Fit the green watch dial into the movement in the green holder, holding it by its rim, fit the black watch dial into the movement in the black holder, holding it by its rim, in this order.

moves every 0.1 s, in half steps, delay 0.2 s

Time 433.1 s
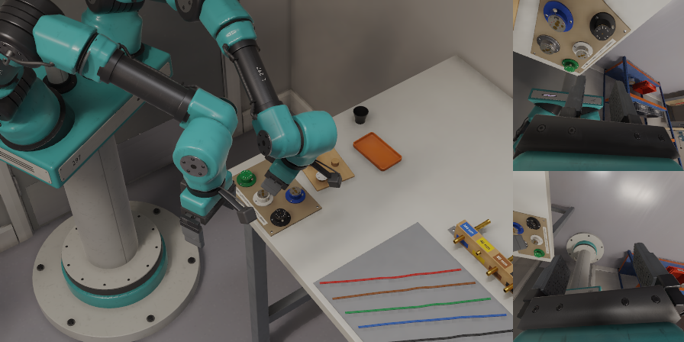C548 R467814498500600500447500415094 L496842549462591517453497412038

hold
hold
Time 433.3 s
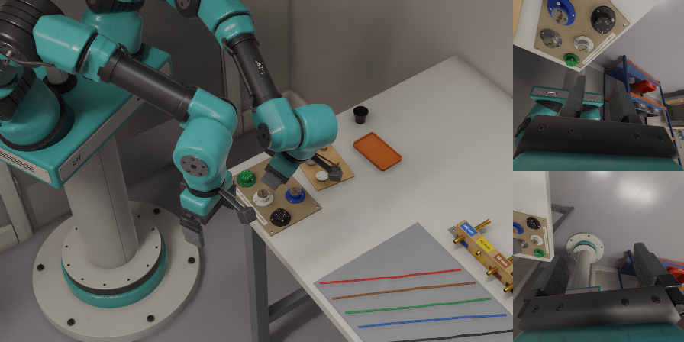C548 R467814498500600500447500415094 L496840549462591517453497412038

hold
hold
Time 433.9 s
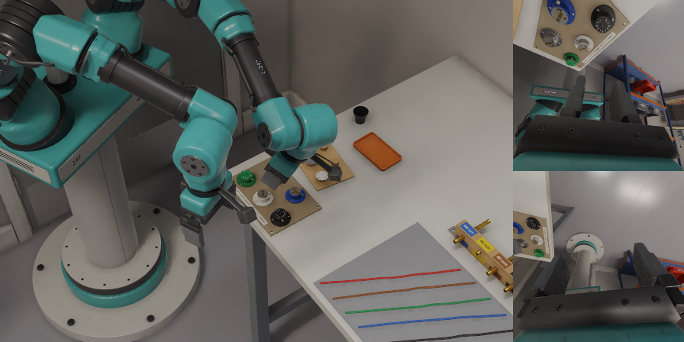C548 R467814498500600500447500415094 L496840549462591517453497412038

hold
hold
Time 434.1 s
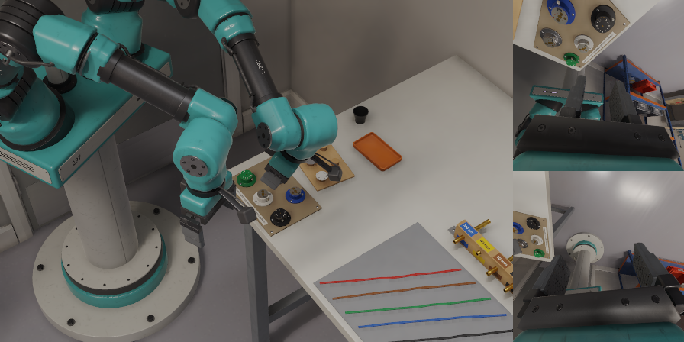C548 R467814498500600500447500415094 L496840549462591517453497412038

done
